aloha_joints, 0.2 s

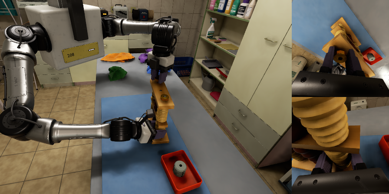R joints 57 29 -72 81 -75 20 -46, 644 -22 61, 44 84 -31, 89 -46 0, 41. L joints 96 23 -85 88 95 -97 154, 553 65 237, 0 0 -100, 100 -4 0, 29. Torso joints 410. Camera 878 -426 553, -50 64 -58, 76 65 5
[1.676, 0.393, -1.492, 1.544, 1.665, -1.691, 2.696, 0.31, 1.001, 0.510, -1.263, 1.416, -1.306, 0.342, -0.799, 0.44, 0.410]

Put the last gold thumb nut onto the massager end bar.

[1.672, 0.394, -1.490, 1.546, 1.662, -1.692, 2.313, 0.00, 1.003, 0.512, -1.266, 1.419, -1.308, 0.340, -0.794, 0.33, 0.409]
